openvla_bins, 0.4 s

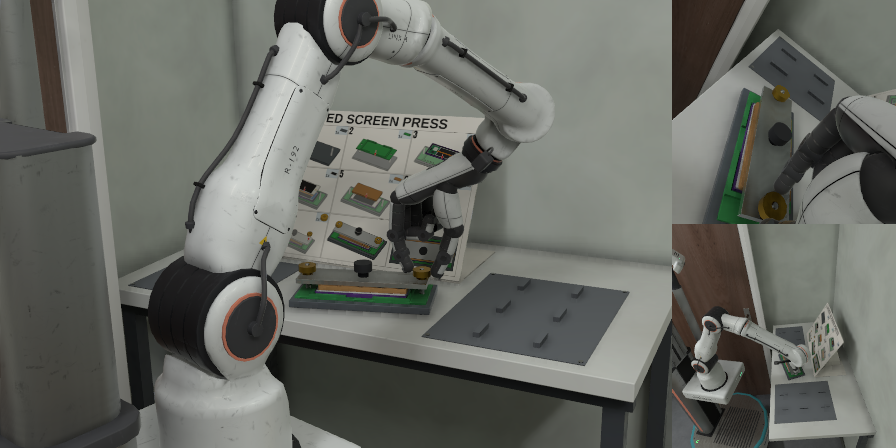R 139 64 1409, -2 95 30, -88 -16 44, 15, tips 21 40 177, 22 90 178, 9 63 98, -14 58 88, -31 57 79. Base. Camera 519, -3 -96 -27

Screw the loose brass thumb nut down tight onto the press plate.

128 128 128 128 128 128 9 111 136 128 144 120 128 128 128 128 128 128 128 128 128 128 128 128 128
